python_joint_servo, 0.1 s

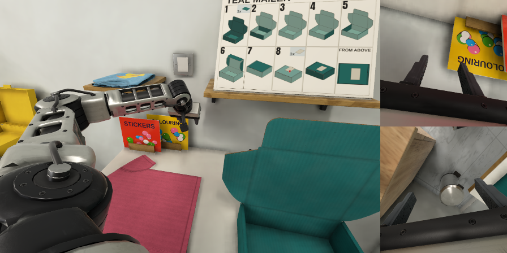R joints 67 71 -64 134 -92 98 -118, 312 -255 928, 0 0 -100, 0 100 0, 110. L joints 66 88 -64 101 -124 68 -121, 469 559 983, 50 41 -76, -64 77 0, 57. Torso joints 380. Base. Head 52 28. Camera 96 72 1281, 54 70 -47, 79 -61 0
right.servo_j([1.165, 1.232, -1.110, 2.345, -1.613, 1.716, -2.062])
right.gripper.move(0.110)
left.servo_j([1.149, 1.537, -1.112, 1.769, -2.166, 1.195, -2.118])
left.gripper.move(0.057)
torso.move(0.380)
base.move(0.000, 0.000, 0.000)
head.move(0.909, 0.488)

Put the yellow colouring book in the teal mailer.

left.servo_j([1.154, 1.527, -1.104, 1.760, -2.180, 1.230, -2.089])
left.gripper.move(0.054)
head.move(0.908, 0.489)
